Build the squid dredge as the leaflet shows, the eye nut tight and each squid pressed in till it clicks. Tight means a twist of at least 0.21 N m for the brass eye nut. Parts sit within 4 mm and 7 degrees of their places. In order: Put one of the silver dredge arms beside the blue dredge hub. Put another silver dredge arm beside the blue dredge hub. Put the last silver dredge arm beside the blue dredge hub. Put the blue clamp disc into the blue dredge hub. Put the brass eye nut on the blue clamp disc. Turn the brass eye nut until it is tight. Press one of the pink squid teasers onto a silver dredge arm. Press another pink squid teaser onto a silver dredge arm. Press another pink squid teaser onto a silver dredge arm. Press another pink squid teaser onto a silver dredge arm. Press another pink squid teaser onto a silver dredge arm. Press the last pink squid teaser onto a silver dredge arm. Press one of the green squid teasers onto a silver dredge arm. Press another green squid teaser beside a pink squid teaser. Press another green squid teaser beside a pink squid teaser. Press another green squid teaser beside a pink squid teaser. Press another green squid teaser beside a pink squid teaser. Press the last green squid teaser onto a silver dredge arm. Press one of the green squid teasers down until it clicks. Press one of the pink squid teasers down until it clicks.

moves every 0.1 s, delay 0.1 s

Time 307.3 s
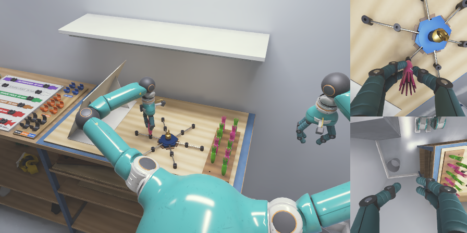C538 R616664429506599514408500539031t500475645i512524647m488523647e650647370 L471723520501600501535500406009t500515644i512489646m488488646e415674469

hold
L500502500
L500504500
L500506500
L500506500
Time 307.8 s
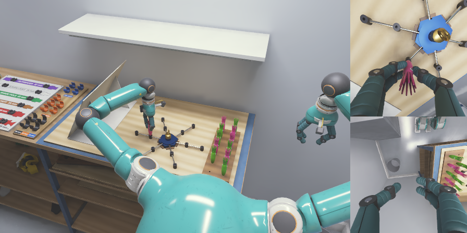C538 R616664429506599514408500539031t500475645i512524647m488523647e650647370 L471724520501600501535501406009t500515644i512489646m488488646e415674469

L500508500
L500510500
L500511500
L500513500t500464476m500530483
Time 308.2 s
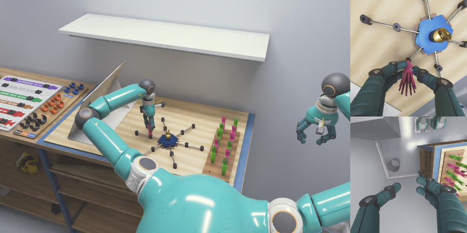C538 R616664428506599514408500538031t500475645i512524647m488523647e650647370 L471724519501600502535501406009t500514644i512489646m488488646e415674469

L499516500
L499518500
L500501502500500500500
L500501501499500500500
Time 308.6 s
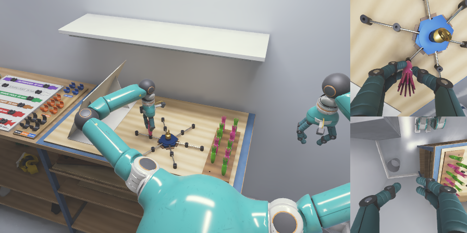C538 R616664428505599514408499539031t500475645i512524647m488523647e650647370 L471724519501600502535502406009t500514643i512489646m488487646e415674469

L500502501499500500500
hold
R500500500
hold
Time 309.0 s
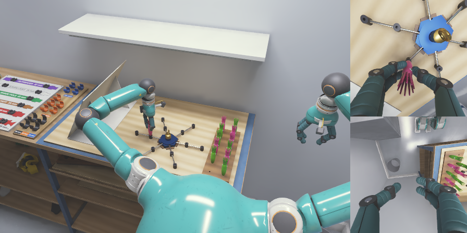C538 R616664429506599514408500539031t500475645i512524647m488523647e650647370 L471724520501600502535501406009t500514643i512488646m488487646e415674469

L500502500t500469481i500526486m500527486
L500502499t500486494i500512496m500512496
L500501499499500501500t500501500i500499500m500500501
Lt500502500i500498500m500498500
Lt500502500i500497500m500497500
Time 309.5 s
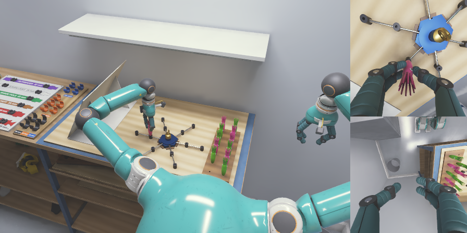C538 R616664429506599514408500538031t500475645i512524647m488523647e650647370 L471724519500600501535501406012t500516644i512487647m488486647e415674469

Lt500503500i500497500m500496500
Li500496500m500497500
Lt500502500m500497500
Lt500499500
L500498500t500503501i500494500m500495500
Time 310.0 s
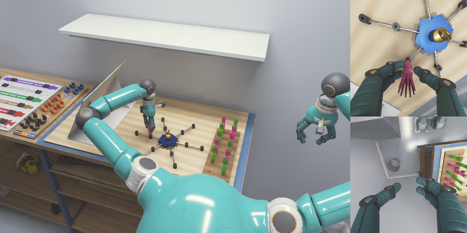C538 R616664429506599514408500539031t500475645i512524647m488523647e650647370 L471724519500600501535501406020t500519644i512483646m488482647e415674469

L500487501t500510501i500488500m500489500
L500474501t500511501
L500461500
L504455498t500504500
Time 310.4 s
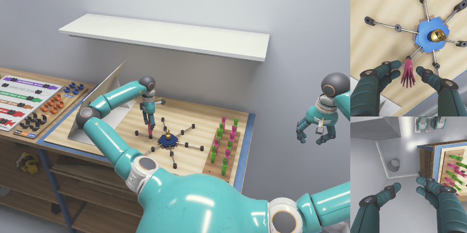C538 R616664429506599514408500539031t500475645i512524647m488523647e650647370 L471719520500600501535501406036t500526645i512474646m488473647e416673470

L523467492500499500500
L544483485t500501500
L556495479499498500500e527499522
L558501475e530499522
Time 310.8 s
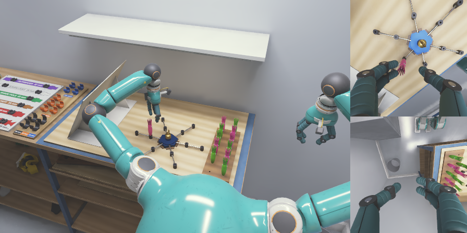C538 R616664429506599514408500539031t500475645i512524647m488523647e650647370 L480705516500600501536501407043t500530645i512471646m488470647e423672475

L558503473500498500500e534499522
L557504473500497500500
L557505473499497499500e541497519
L557505473499498499500e543491515
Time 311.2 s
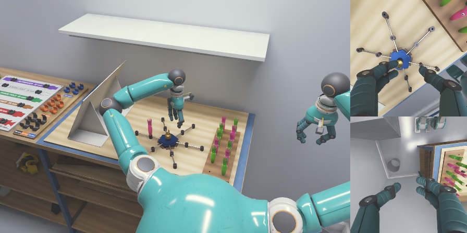C538 R616664429506599514408500539031t500475645i512524647m488523647e650647370 L506705505500600501539501408043t500530645i512471646m488470647e438672485

L557504472500498499500e546491513
L556503473500498499500e550493511
L551506477499498500500
L544507482499498500500
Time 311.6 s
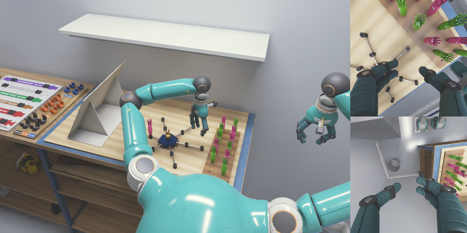C538 R616664429506599514408500539031t500475645i512524647m488523647e650647370 L531707493500600500542500409043t500530645i512471646m488470647e458668491

L534507488500498499500
L525507493
L513504496
L504501499
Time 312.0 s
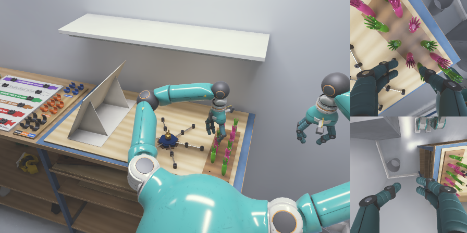C538 R616664429506599514408500539031t500475645i512524647m488523647e650647370 L546710487500600500544500410043t500530645i512471646m488470647e474669493

hold
hold
hold
L500507500t500496500i500505500m500505500
L501516499
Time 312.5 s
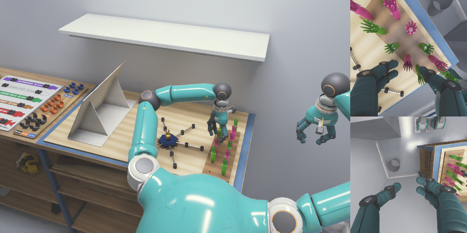C538 R616664429506599514408500538031t500475645i512524647m488523647e650647370 L547710487500600500544500410043t500530645i512471646m488470647e474669493

L500525499t500496500m500505500
L500530499t500496500i500505500m500505500
L500527500t500496500i500504500m500505500
L500519500t500496500i500504500m500505500
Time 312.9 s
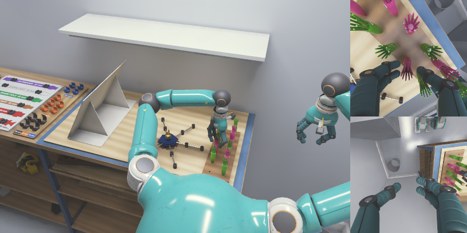C538 R616664429506599514408500539031t500475645i512524647m488523647e650647370 L548720486500600500544500410033t500526645i512476646m488476647e474674494

L500510500t500496500i500504500m500505500
L500503500t500496500i500504500m500505500
Lt500496500i500504500m500505500
Lt500496500i500504500m500505500
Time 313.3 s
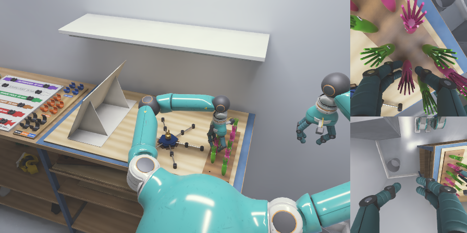C538 R616664429506599514408500539031t500475645i512524647m488523647e650647370 L548726486500600500544500410023t500521645i512480646m488481647e474677495

Lt500496500i500504500m500505500
Lt500496500i500504500m500505500
Lt500501500i500505500m500502500
Lt500499500i500501500
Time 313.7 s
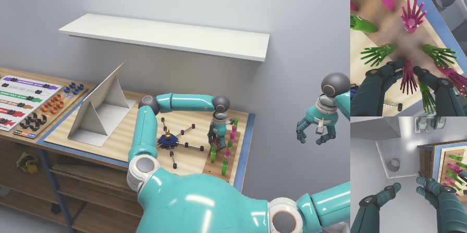C538 R616664429506599514408500539031t500475645i512524647m488523647e650647370 L548726486500600500544500410015t500517645i512484647m488486647e474677495

Lt500484493i500511495m500513494
Lt500470484i500521490m500523489
L500499500t500471484i500521490
L500490500i500521490m500522489
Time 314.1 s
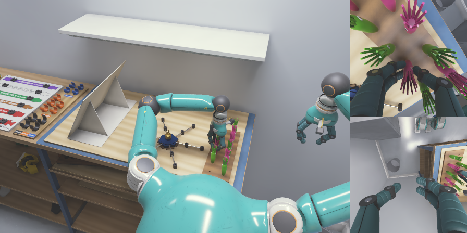C538 R616664429506599514408500539031t500475645i512524647m488523647e650647370 L548725486500600500544500410011t500515645i512486646m488488646e474677495

L499480501
L492472505t500474486e494483496
L482471510i500522490
L463480513501501500500
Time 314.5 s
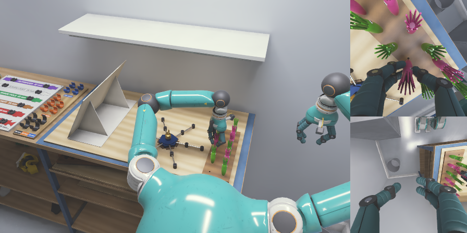C538 R616664429506599514408500539031t500475645i512524647m488523647e650647370 L546718487500600500544500410010t500514644i512486646m488488646e472673494

L446492513501502501500
L437500511501503501500
L436503508500503500500
L436503506500503500500t500472484i500523488m500524488e438498475
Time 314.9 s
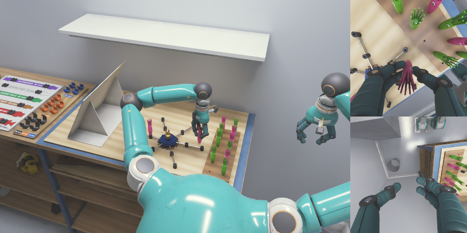C538 R616664429506599514408500538031t500475645i512524647m488523647e650648370 L525713493500600501542501409010t500514644i512486646m488488646e452671491

L437503505501503501500t500469481i500526486m500527486
L437504505501503501500t500467480i500528486m500528485
L437505505500502501500i500527486
L443502504500502501500
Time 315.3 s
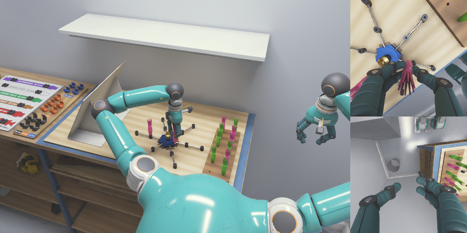C538 R616664429505599514408499539031t500475645i512524647m488523647e650647370 L497715495500600503538502407009t500514644i512487646m488488646e425671477

L452502503500502501500
L466507502501502501500
L480511501
L491508500
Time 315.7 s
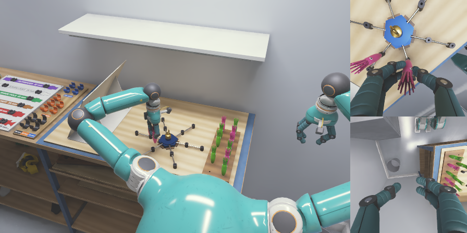C538 R616664429505599514408500538031t500475645i512524647m488523647e650647370 L476717496500600503535503406009t500514644i512487646m488488646e410669461

L498503500
hold
hold
hold
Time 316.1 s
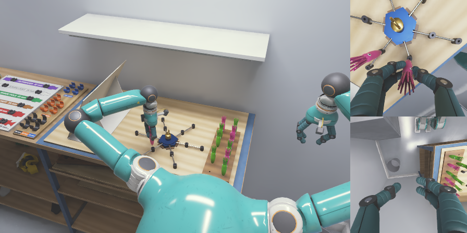C538 R616664429506599514408500539031t500475645i512524647m488523647e650647370 L474719496499600503535503406009t500514644i512487646m488488646e409669459

L501501500499500500500
L501503499
L501504498499500500500
L501503499
L501503500
